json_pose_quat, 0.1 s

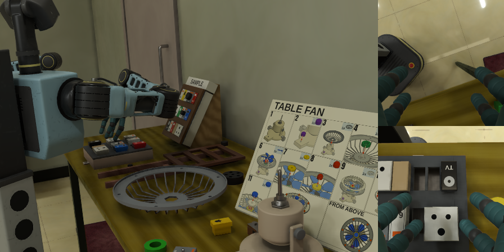R 391 64 83, -40 23 -89, 50 87 0, 67, tips 19 -42 131, 19 41 131, -19 31 130, -19 -31 130. L 293 313 149, -17 20 -97, 77 64 0, 77, tips 19 47 131, 19 -46 131, -19 -47 131, -19 47 131. Base. Camera -726 -1148 481, 78 58 -23, 59 -81 -6
{"right": {"position": [0.391, 0.064, 0.083], "rotation": [0.230, -0.251, -0.938, -0.061], "gripper": 0.067, "thumb": [0.019, -0.042, 0.131], "index": [0.019, 0.041, 0.131], "middle": [-0.019, 0.031, 0.130], "ring": [-0.019, -0.031, 0.130]}, "left": {"position": [0.293, 0.313, 0.149], "rotation": [0.119, -0.421, -0.898, -0.055], "gripper": 0.077, "thumb": [0.019, 0.047, 0.131], "index": [0.019, -0.046, 0.131], "middle": [-0.019, -0.047, 0.131], "ring": [-0.019, 0.047, 0.131]}, "base": [0.000, 0.000, 0.000]}

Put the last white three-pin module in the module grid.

{"right": {"position": [0.391, 0.063, 0.089], "rotation": [0.230, -0.251, -0.938, -0.060], "gripper": 0.068, "index": [0.019, 0.042, 0.131], "middle": [-0.019, 0.040, 0.131], "ring": [-0.019, -0.040, 0.131]}, "left": {"index": [0.019, -0.047, 0.131], "ring": [-0.019, 0.046, 0.131]}}
